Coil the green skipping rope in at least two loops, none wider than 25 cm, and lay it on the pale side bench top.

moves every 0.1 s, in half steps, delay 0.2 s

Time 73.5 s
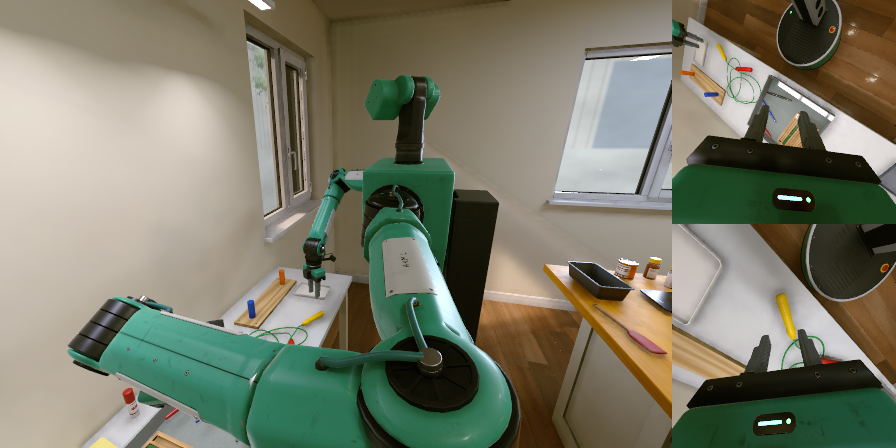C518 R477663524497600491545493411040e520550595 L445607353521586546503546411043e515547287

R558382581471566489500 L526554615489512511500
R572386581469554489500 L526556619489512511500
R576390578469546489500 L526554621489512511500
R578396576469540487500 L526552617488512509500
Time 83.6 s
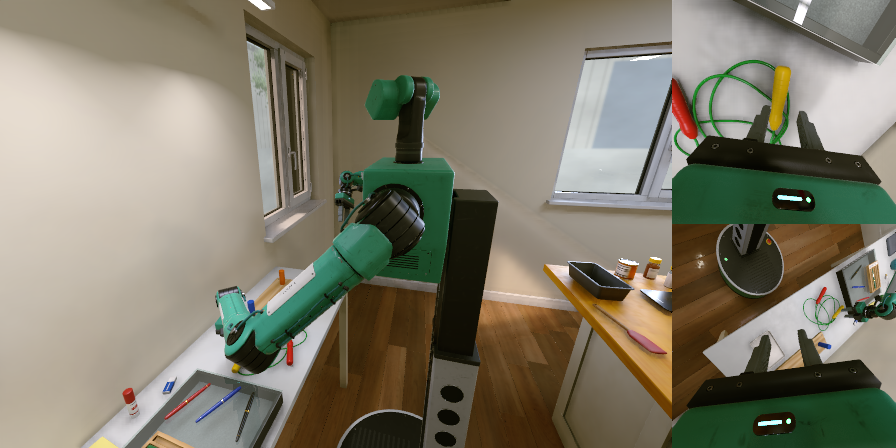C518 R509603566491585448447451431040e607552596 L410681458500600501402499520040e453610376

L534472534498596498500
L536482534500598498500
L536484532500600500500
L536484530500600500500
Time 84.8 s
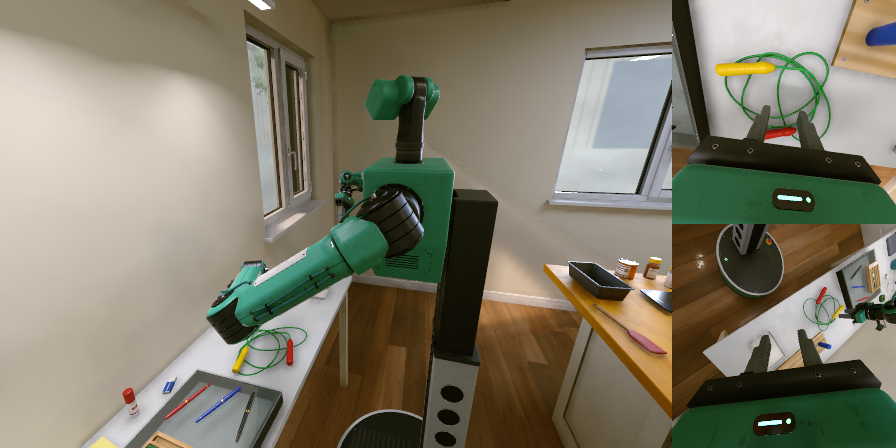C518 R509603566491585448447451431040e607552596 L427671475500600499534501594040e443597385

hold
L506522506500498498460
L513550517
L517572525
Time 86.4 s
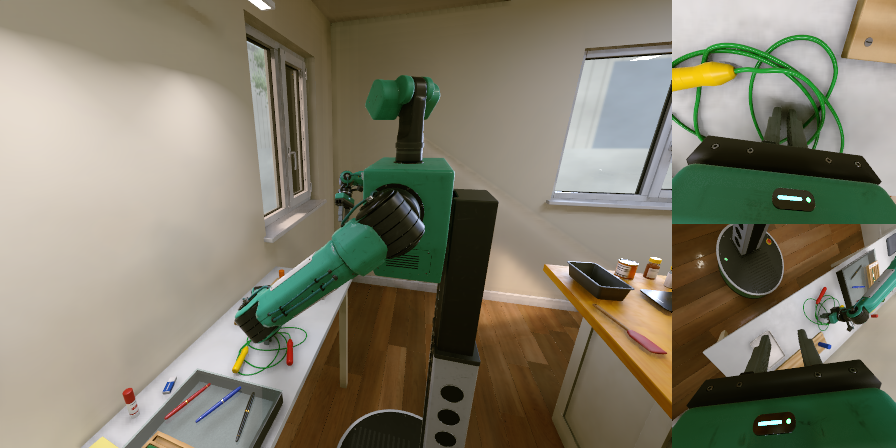C518 R509603566491585448447451431040e607552596 L430701480500600499536501593031e452609397

L503500482500500500540
L503500482500498500540
L501500482500486500500
L501500482500470500500
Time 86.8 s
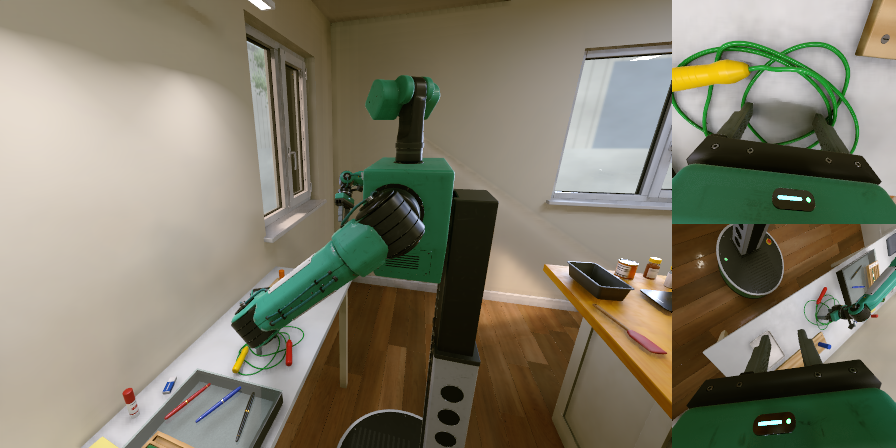C518 R509603566491585448447451431040e607552596 L430701476500600500536500593108e452609393

L499500480500462500500
L499500480500462500500
L499500478500464500500
L499502480500464500500
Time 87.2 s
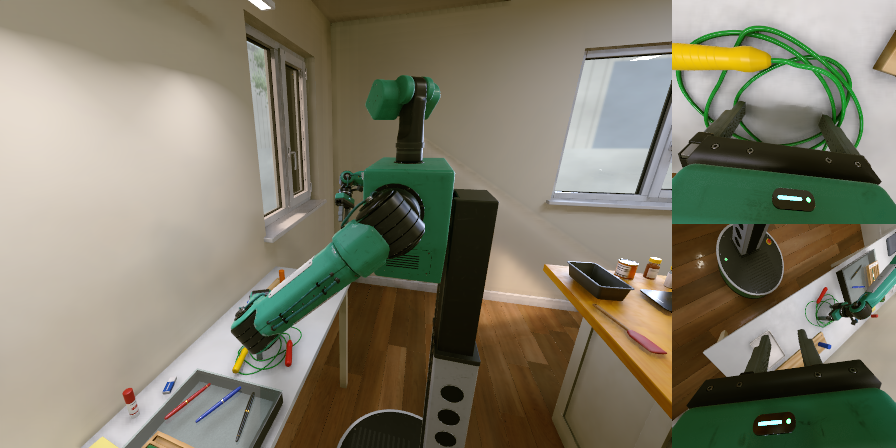C518 R509603566491585448447451431040e607552596 L431701473500600500512500599109e453611390

L503500482500462500500
L505500482500462500500
L503500488500464500500
L500500494502462502500
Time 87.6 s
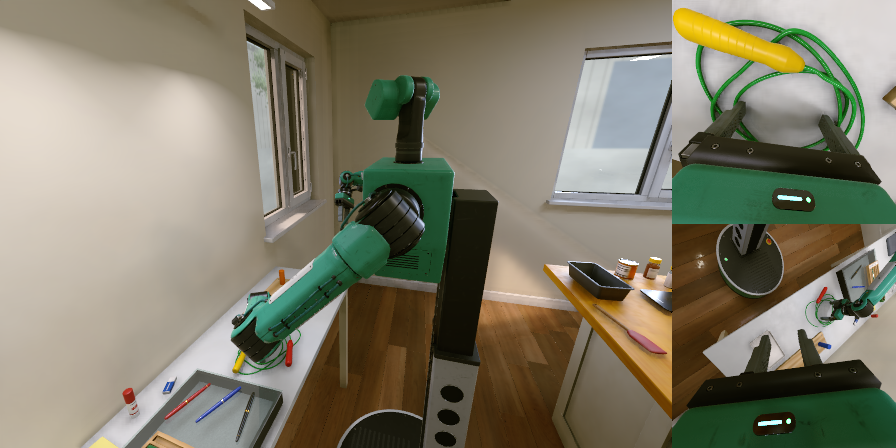C518 R509603566491585448447451431040e607552596 L431701470500600499485501599110e455612386

L500500498500462502500
L502502498500464500500
L504502500502464500500
L500502498500462500500
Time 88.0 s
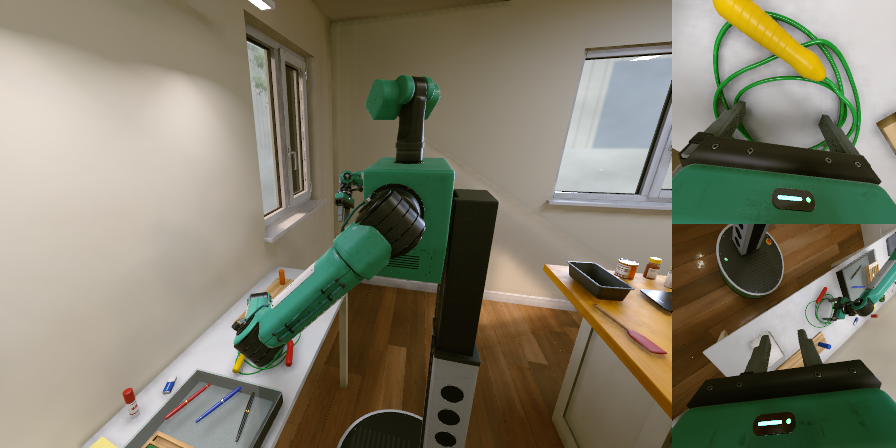C518 R509603566491585448447451431040e607552596 L431701469500600500458500591109e456614385

L502500500502462500500
L502500498502462500500
L502502498500462500500
L502500500500462500500
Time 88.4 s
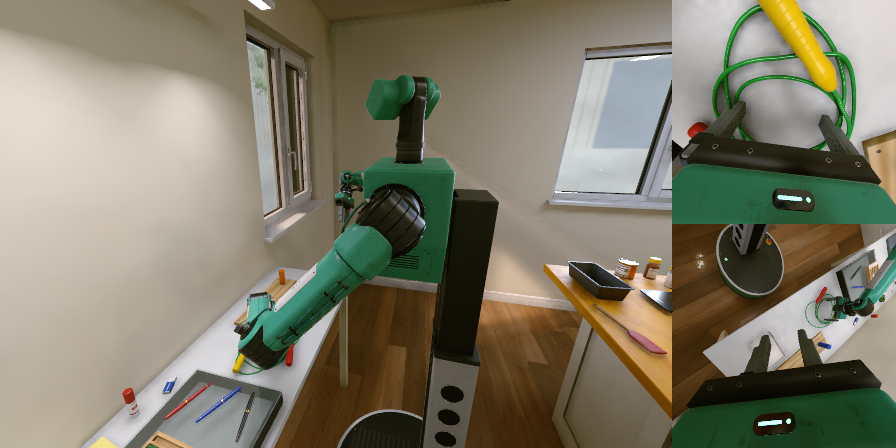C518 R509603566491585448447451431040e607552596 L430701469500600499432501573109e459616385

L500502498500462502500
L500502498500464500500
L502502500502478500500
hold
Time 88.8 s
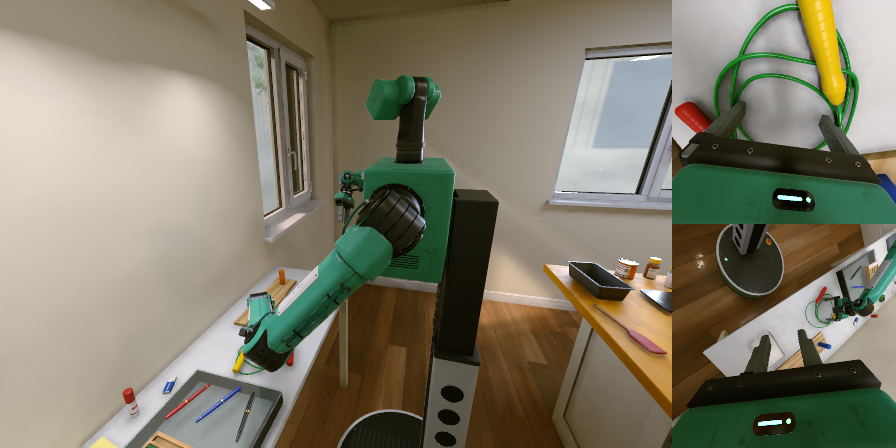C518 R509603566491585448447451431040e607552596 L431701469500600499417501555109e461619385

hold
hold
L502474500500500502470
L502442500e481482487
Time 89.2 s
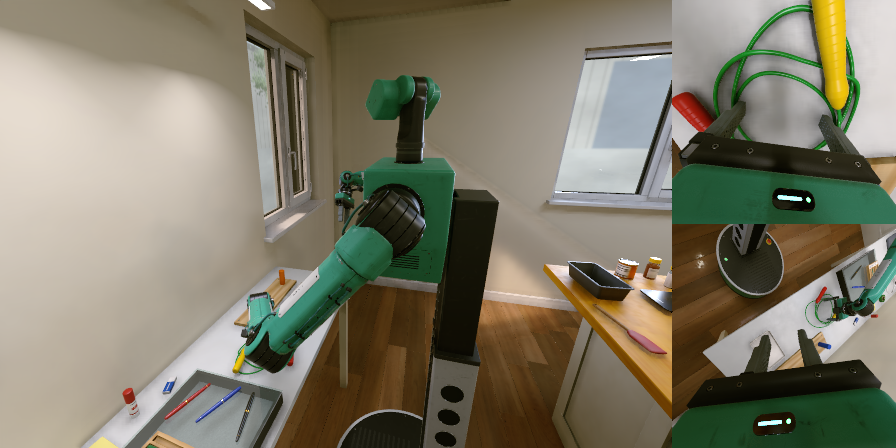C518 R509603566491585448447451431040e607552597 L431701469501600500415501552109e461619385

L500414498e473472479
L500398492
L499382488500500500500
L495368482500498500500
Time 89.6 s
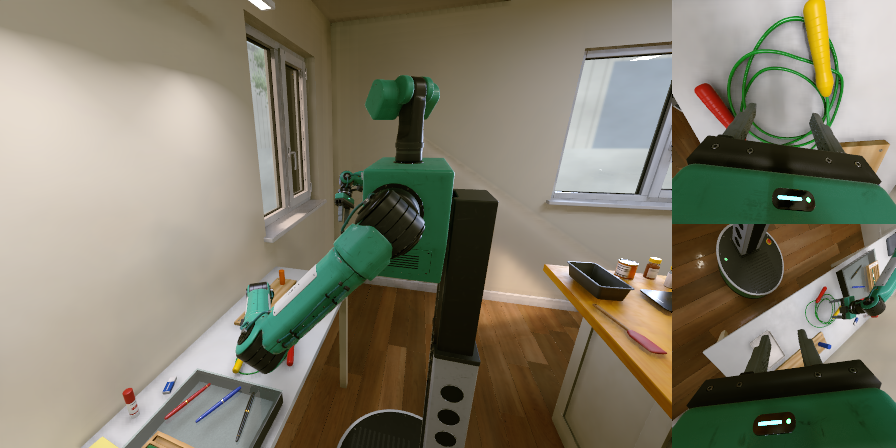C518 R509603566491585447447451431040e607552596 L431685469499600500415500552079e456614380

L493362476
L493360472500496500500
L493360470
L493362470500496498500
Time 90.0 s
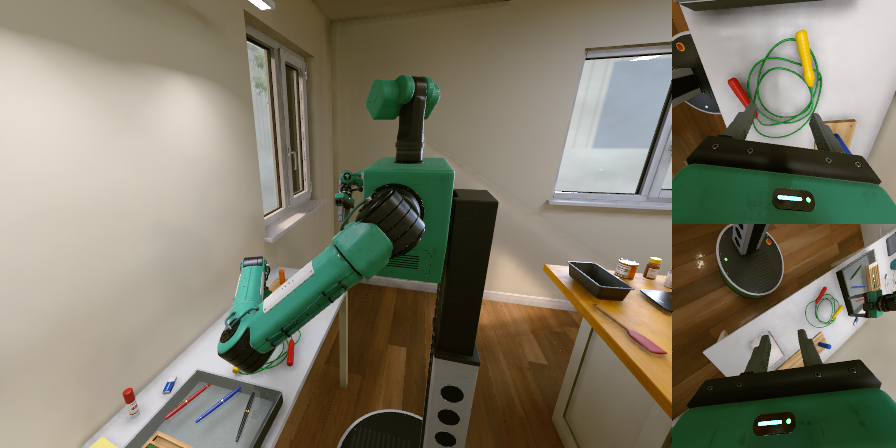C518 R509603566491585447447451431040e607552596 L429652463498600500413499550079e450606373

L493360470500496498500e461438486
L493360470e445400481
L495368472498498498500e441372475
L495376474500496498500e451372476
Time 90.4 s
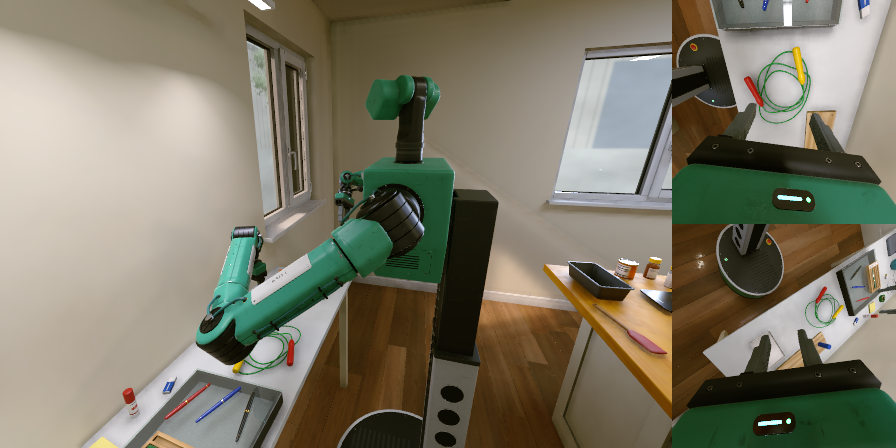C518 R509603566491585447447451431040e607552596 L427627458499600500412499548079e442591368

Re496492502 L495390478e465386480
L497406480500498500500e477404481
L497428482500498500500e487432489
L497446486500498498500e492448492
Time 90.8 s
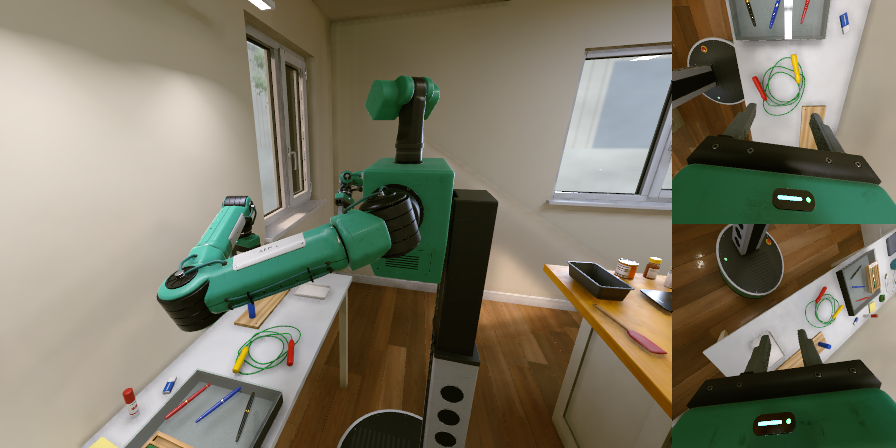C518 R509603566491585447447451431040e607551596 L426601453498600500411499546079e434567363

L500470492e496470496
Le498488500
hold
hold
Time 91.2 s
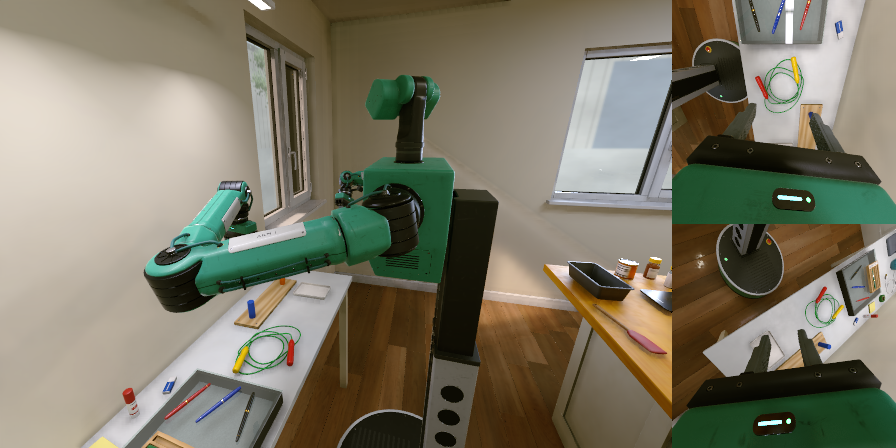C518 R509603566491585448447451431040e607551597 L426596453500600500411500545079e433559361

L513522513500500500460
L526550531502502500500
L536574546502506500500
L543588554500506500500
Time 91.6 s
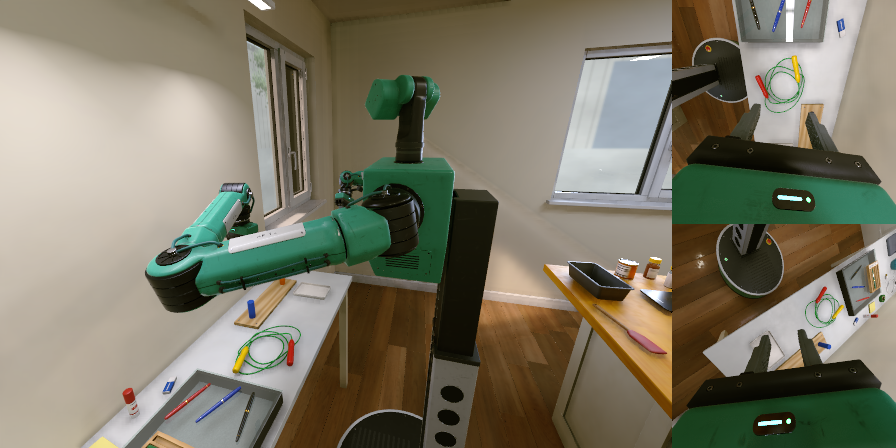C518 R509603566491585448447451431040e607551596 L428602456500600500411500546046e433562364

L547598560500506500500
L549606566500508500500
L549606566500510500500
L551610568502508500500
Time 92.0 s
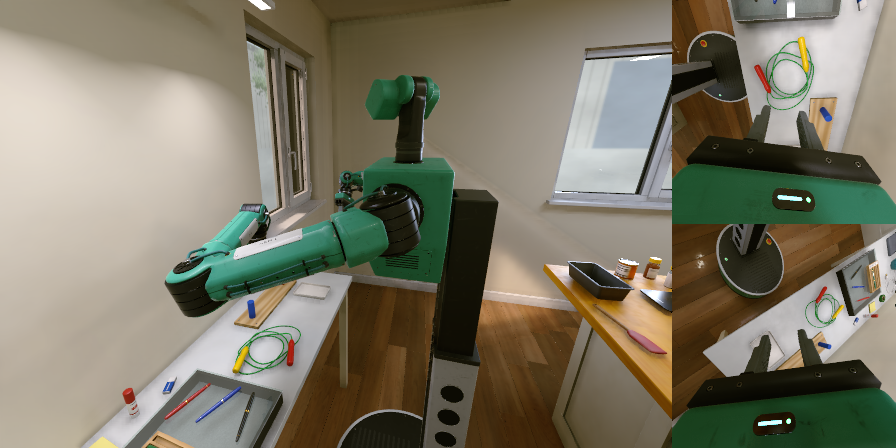C518 R509603566491585448447451431040e607551596 L437622469500600500414500550039e433574376

L551610568502508502500
L551606566502508502500
L551606566502508500500e530550575
L549608568502508500500
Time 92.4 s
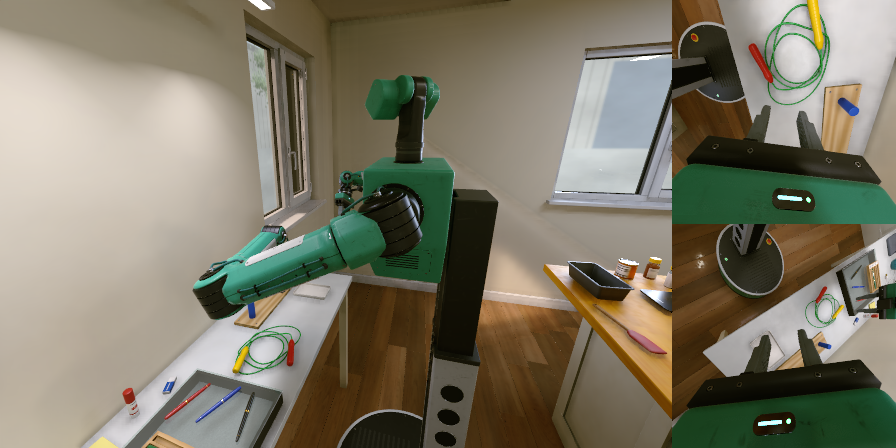C518 R509603566491585448447451431040e607551596 L448646485500600500417500556039e438587392

L549608568502508502500
L549608564502508502500
L541614552500506500500
L528616537500504500500
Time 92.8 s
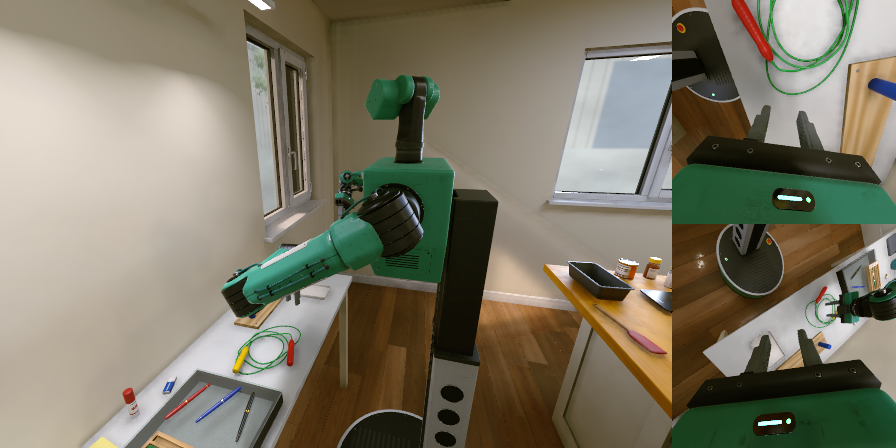C518 R509603566491585448447451431040e607551597 L459670500500600500420500560039e447598408

L513606519502502502500
L504592504
L500574496
L498554494
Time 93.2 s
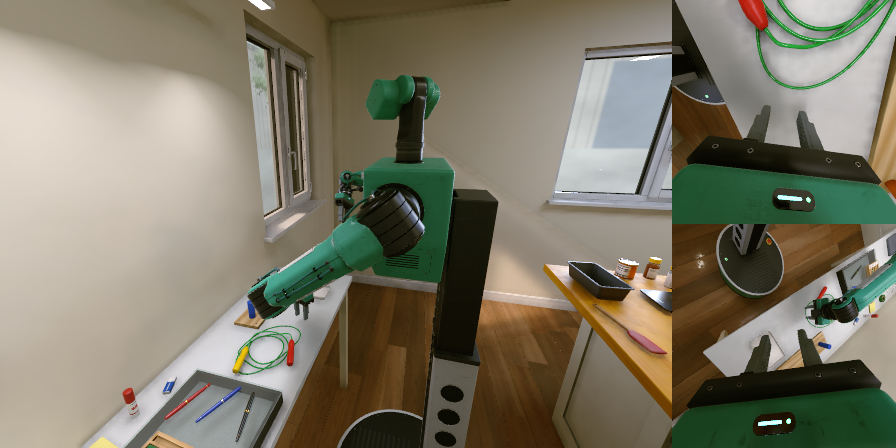C518 R509603566491585448447451431040e607551597 L462694505500600500422500562039e457608417

L489528487
L483508477
L474502467
L472502463
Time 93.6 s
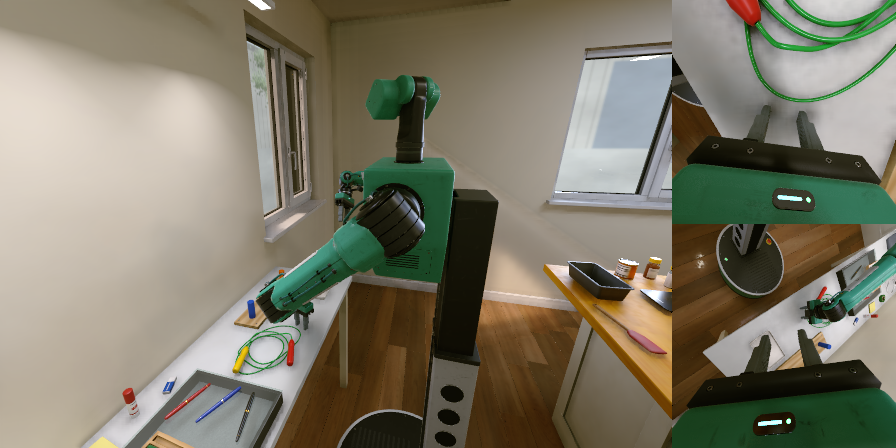C518 R509603566491585448447451431040e607551597 L461701504500600500422500562039e459610417

L472502463
L472502463
L470502463e483490477
L472502463
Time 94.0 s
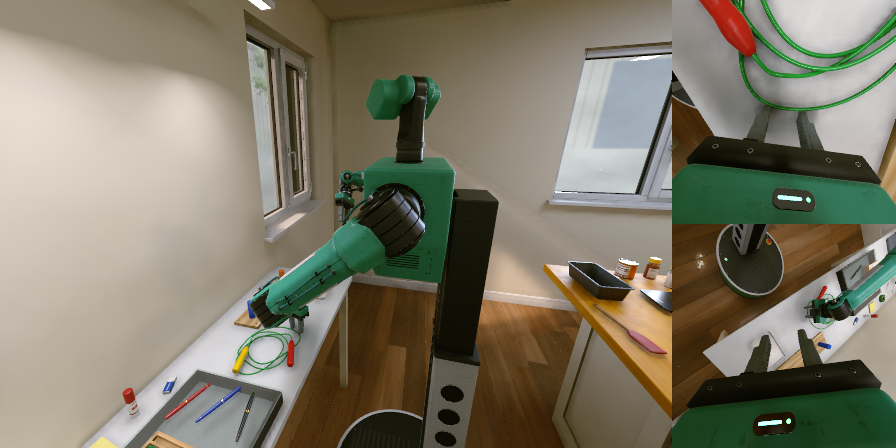C518 R509603566491585448447451431040e607551597 L456701497500600501421500562039e456610411

L472502463
L479498471
L500486496
L523466525
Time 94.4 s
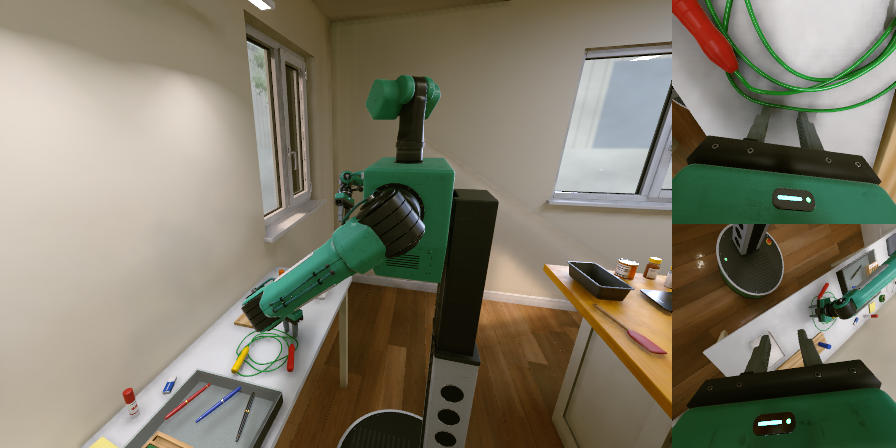C518 R509603566491585448447451431040e607551597 L451701491500600500421500562039e453608405

L525428527
L513398511
L491388486
L474392465500498500500
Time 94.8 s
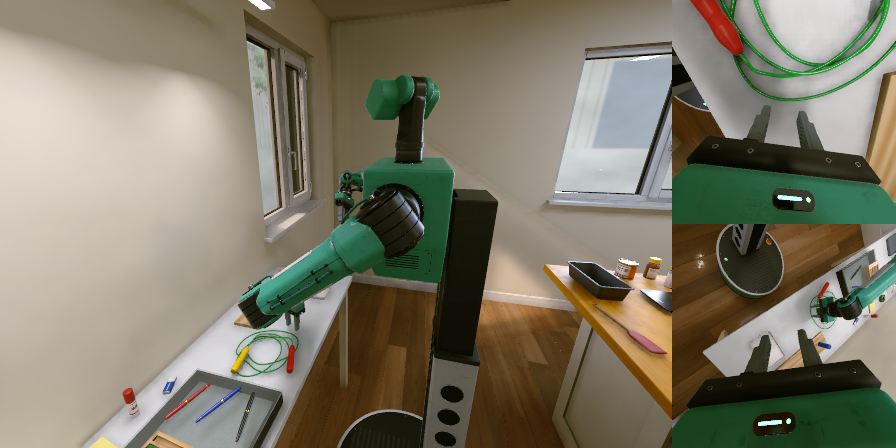C518 R509603567491585447447451431040e607551597 L454687495499600500421499562039e450604406

L457400446500494498500e455448444
L449412436500494498500
L449422434500494500500
L455432442500494500500
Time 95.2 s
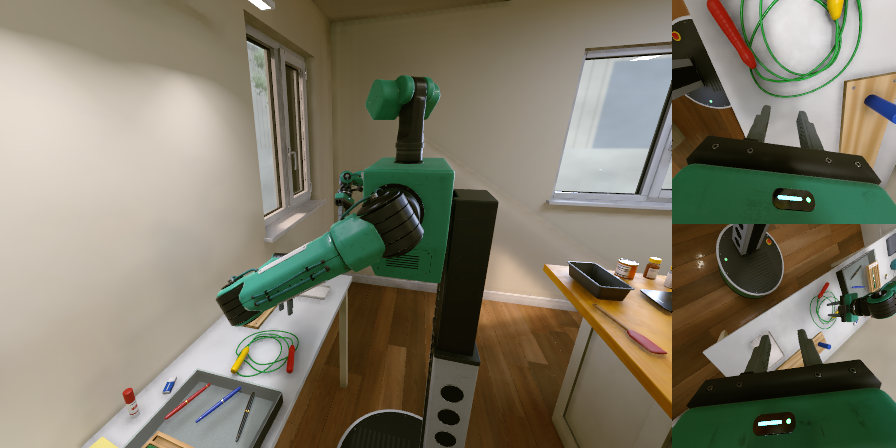C518 R509603566491585448447451431040e607551597 L445664484500600501419499559039e441593393

L466446454498496498500
L474460465
L487478481500498500500
L496492492
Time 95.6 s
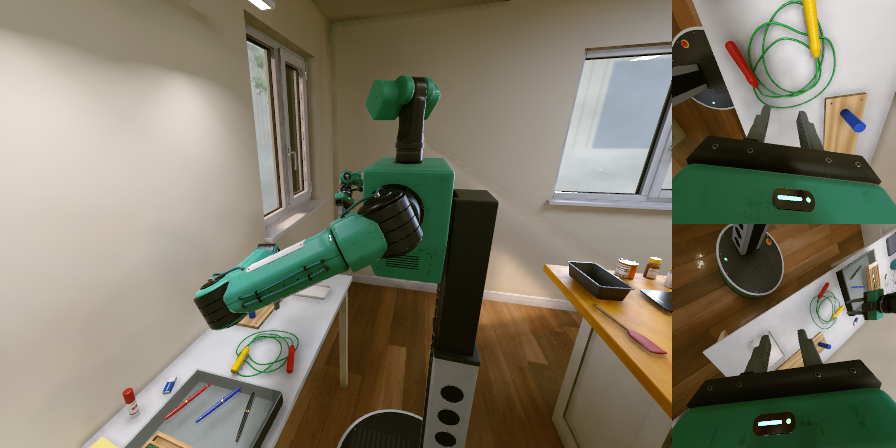C518 R509603566491585448447451431040e607551596 L438654476500600500418500557039e438587383

hold
hold
L491506472498494500480
L477514445498488500500
L468522423500484500500
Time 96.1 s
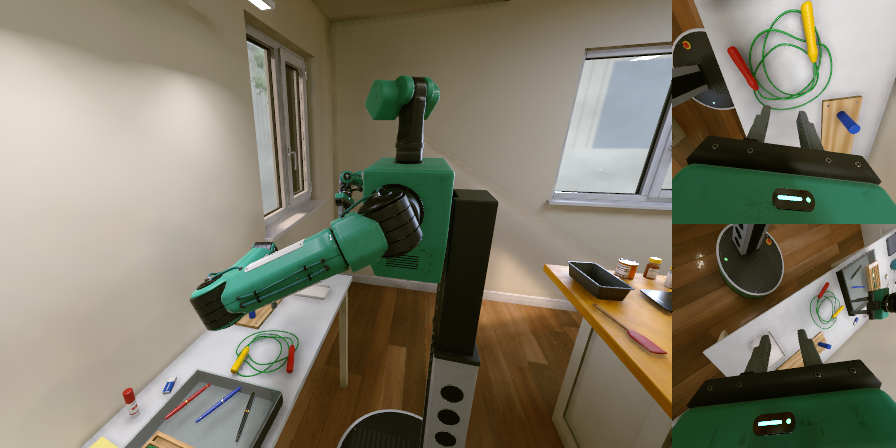C518 R509603566491585448447451431040e607551596 L437654475500600500417500556039e438586380

L462526412500482500500
L457530404500478500500e514496421
L457530402500478500500e516494423
L462526410500480500500e517496431
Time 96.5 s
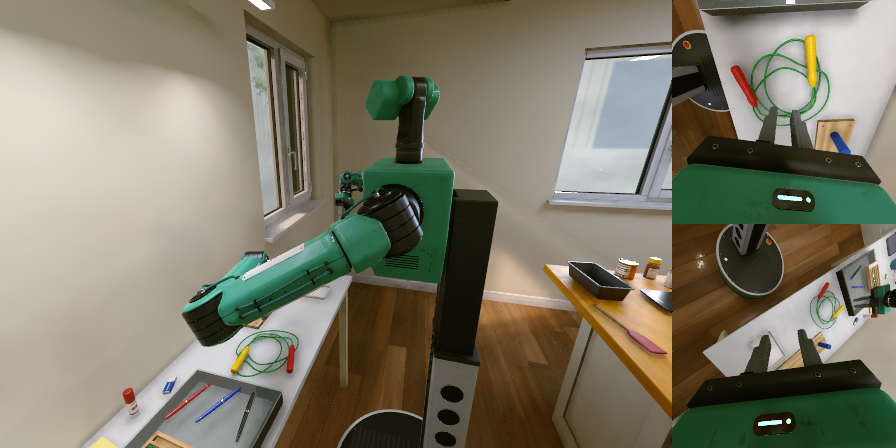C518 R509603566491585448447451431040e607551596 L430659458500600499411500545019e440586365

L468522423500482500500e517498443
L475516439500486500500e514496457
L482512453500490500500
L491508472
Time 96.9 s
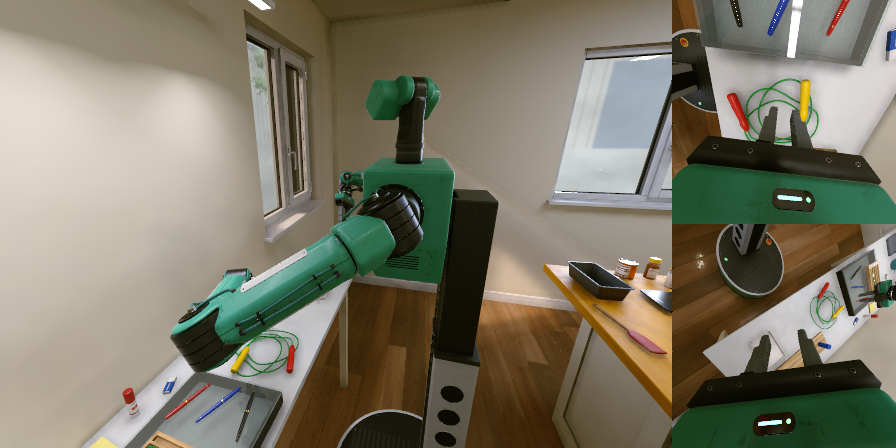C518 R509603566491585448447451431040e607551596 L422665439500600500405500531019e444586352

L498502490500498500500
hold
hold
L496530494
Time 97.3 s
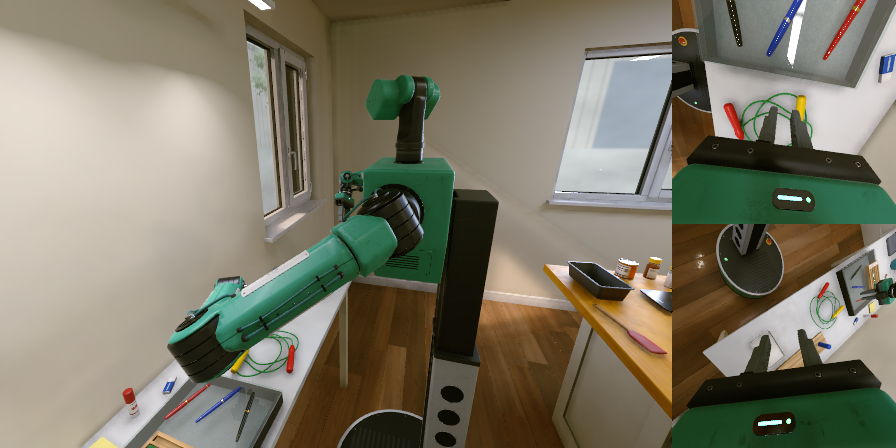C518 R509603566491585448447451431040e607551596 L420666436500600500404500529019e445585349

L492562490
L491586488
L492596490
L496600494
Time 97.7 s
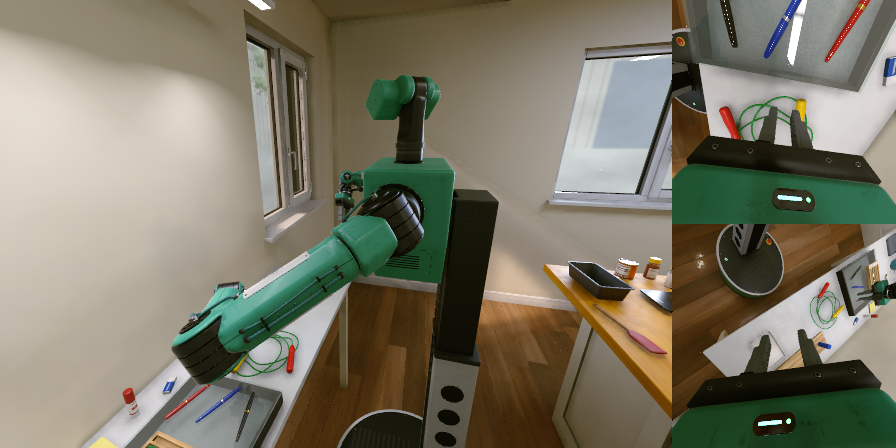C518 R509603566491585448447451431040e607551596 L419675435501600499404501528019e446590352

L498590496e511536529
L500574498e509528528
L502554500
L504528508
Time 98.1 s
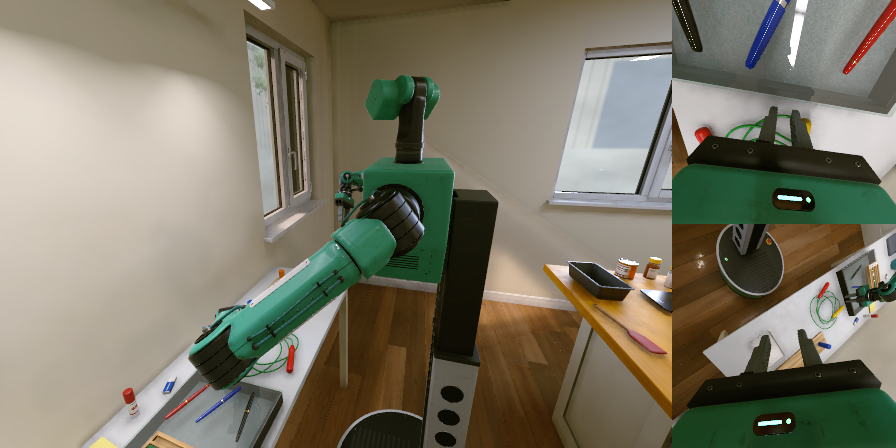C518 R509603566491585448447451431040e607551596 L418696434501600500404501528019e449599358

L509508520
L511500527
L511500529
L511500529
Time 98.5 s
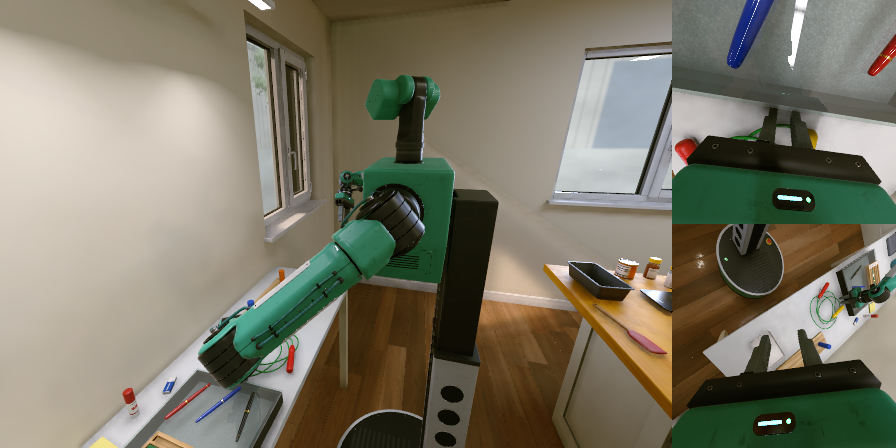C518 R509603566491585448447451431040e607551596 L419701437500600500404500529019e449601362

L511500529
L509500530
L511500525
L505502514502500502500
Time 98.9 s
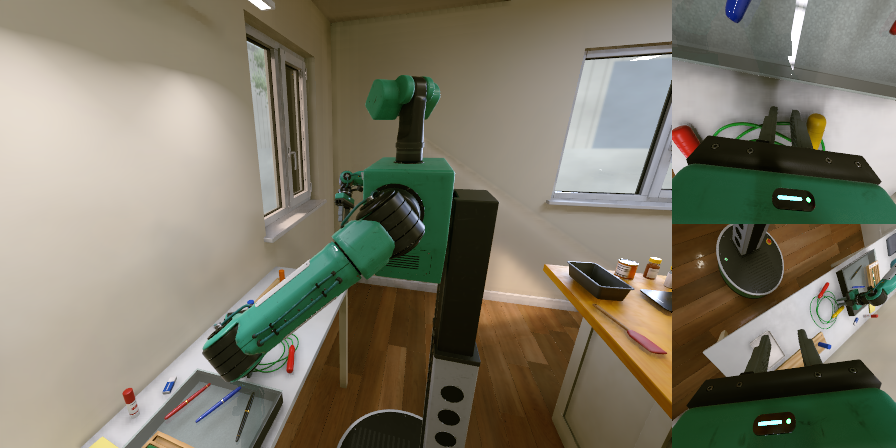C518 R509603566491585448447451431040e607551597 L421701443500600499404501529019e449603367

L502500504
L502500498
hold
hold
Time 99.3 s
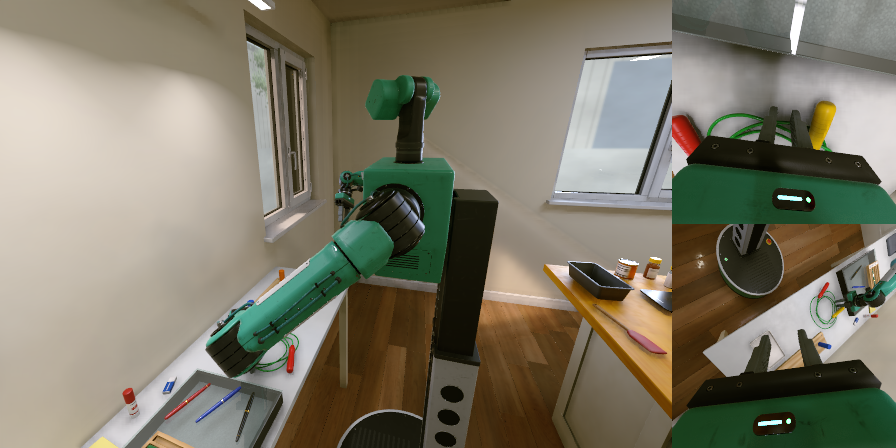C518 R509603566491585448447451431040e607551597 L422701446500600500404500529019e449603368

L495484478
L488462461
L488428465
L497400482e478450461
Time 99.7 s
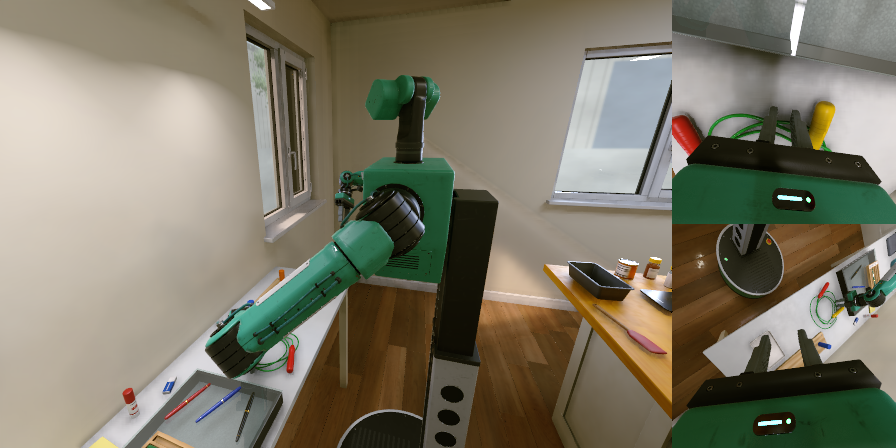C518 R509604567491585447447451431040e607551597 L421699444500600500404500529019e449601363

L502376496e474442469
L506366506500504498500e477442475
L509360512500506498500e475442485
L511362515500508500500
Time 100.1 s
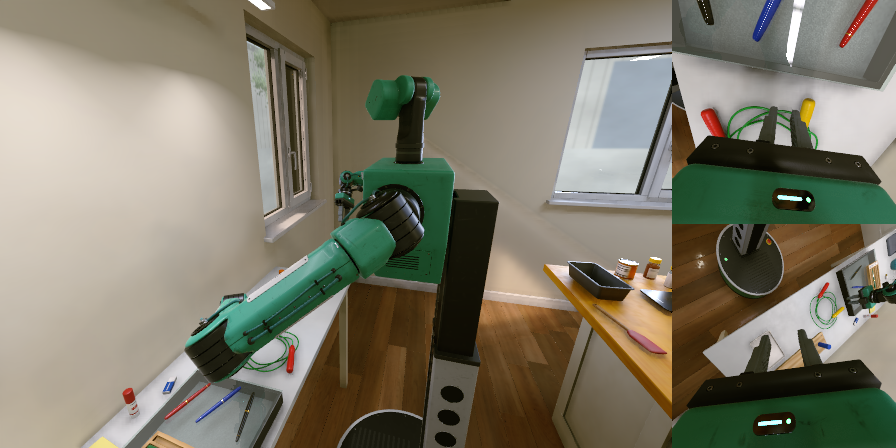C518 R509603566491585448447451431040e607551596 L420673441500600501404499530019e444589355

L511360519498508500500
L513360519498508498500
L513360519500510498500
L513362519500510498500e477440511
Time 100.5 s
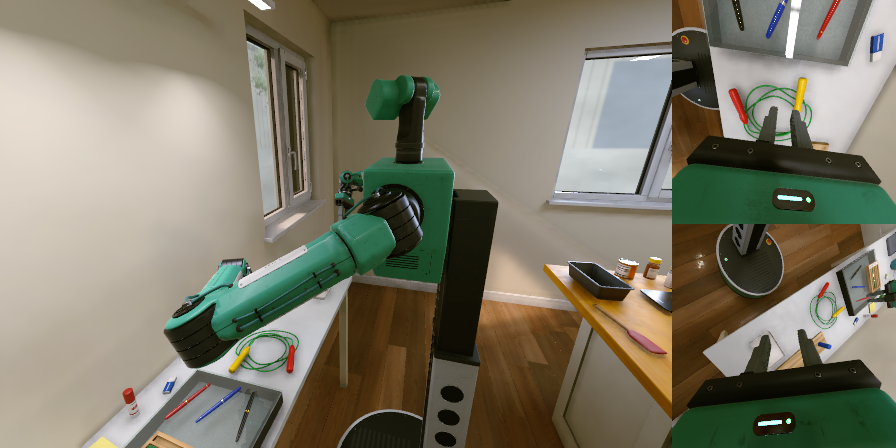C518 R509603566491585448447451431040e607551596 L422647445499600500406499534019e440578354

L511364517500508500500e477440519
L511368517500508500500e479442521
L513384515500508498500e481446525
L511404513500506498500
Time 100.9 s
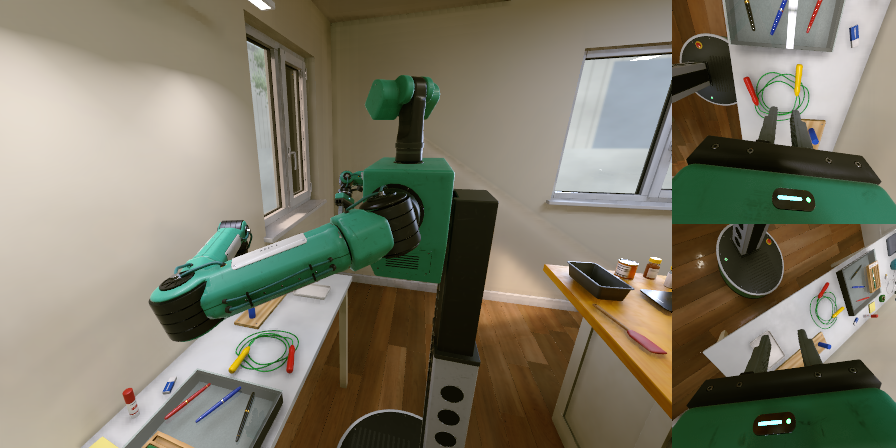C518 R509603566491585448447451431040e607551596 L424618449499600500409499540019e435565357

L506424510500504500500
L504444506500504500500
L504470502
L504488498
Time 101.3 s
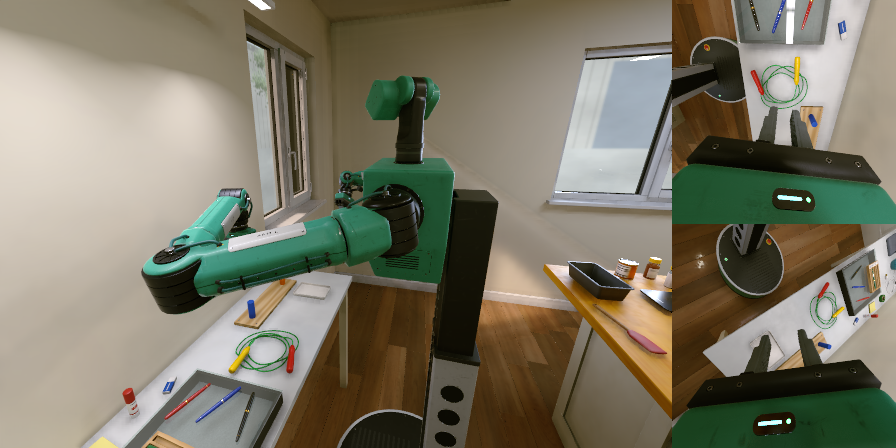C518 R509603566491585448447451431040e607551596 L425599452500600500410500544019e433557360

hold
hold
R502498498500500500540 L502500498500500500540
R502498498500500500540 L502500498500500500540
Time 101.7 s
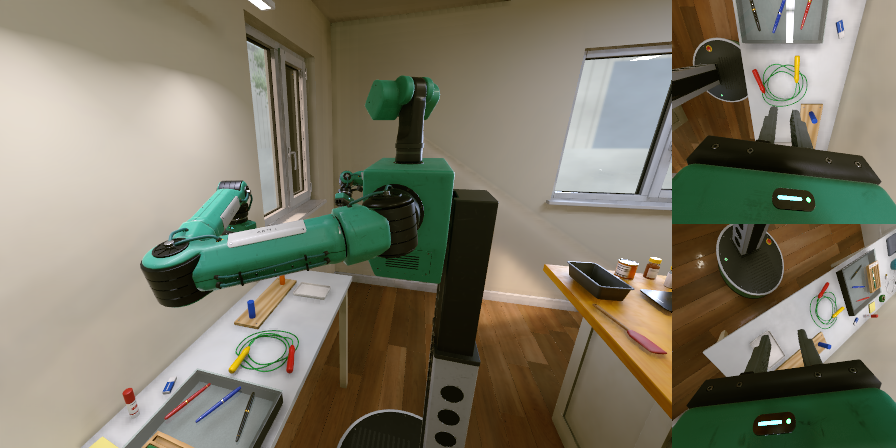C518 R509603566491585448447451431040e607551596 L426596452500600500411500545019e432556360

R502498498500500500540 L502500498500500500540
R502498496500500500536 L500498496500500500540
L500498496500500500540
hold
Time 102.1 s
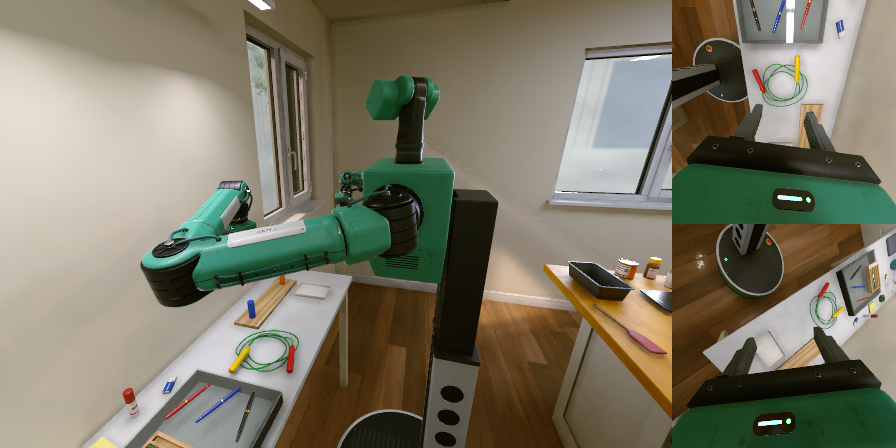C518 R509603566491585447447451431103e607551596 L426596453500600500411500545080e432556361

hold
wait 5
R502496494 L504498496
hold
L502498496
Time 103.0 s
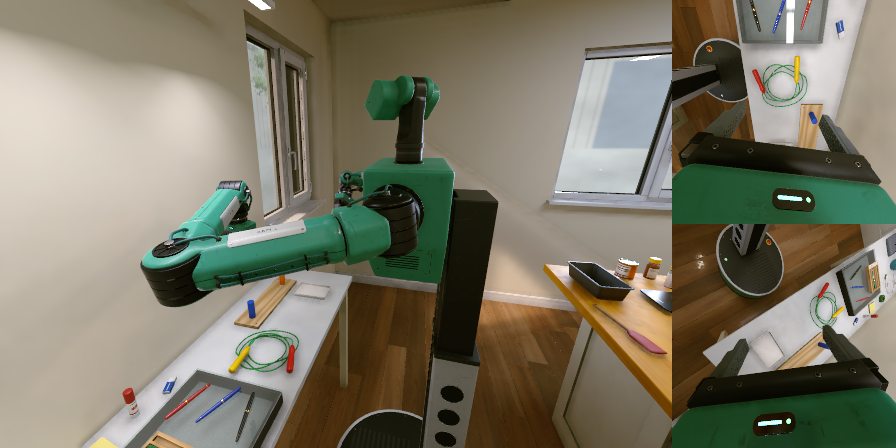C518 R509603566491585447447451431110e607551596 L425596452500600500411500545110e432556361

hold
hold
hold
hold
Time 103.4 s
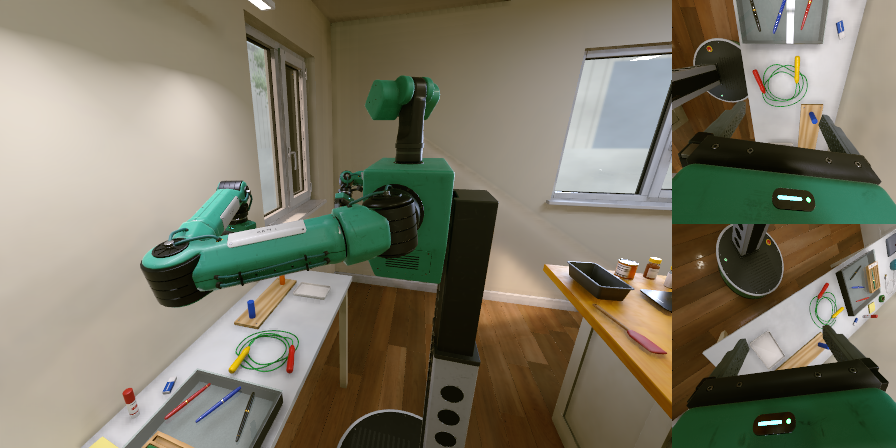C518 R509603566491585447447451431110e607551596 L426596452500600500411500545110e432556361

hold
hold
hold
hold
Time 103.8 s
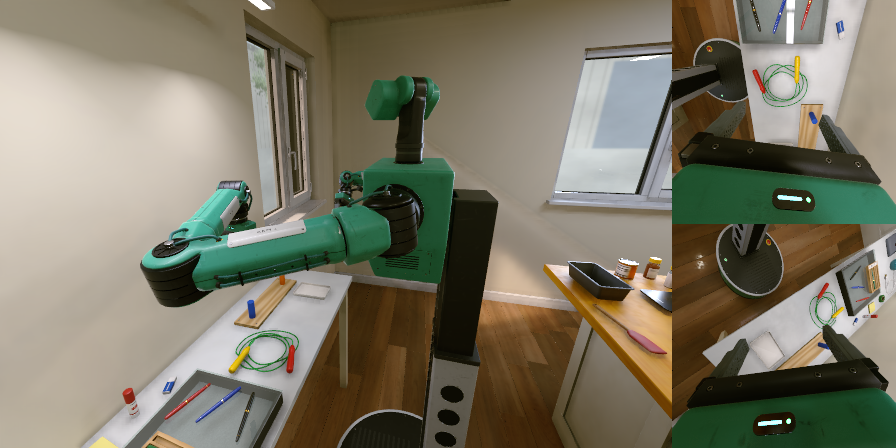C518 R509603566491585447447451431110e607551596 L426596452500600500411500545110e432556361

done
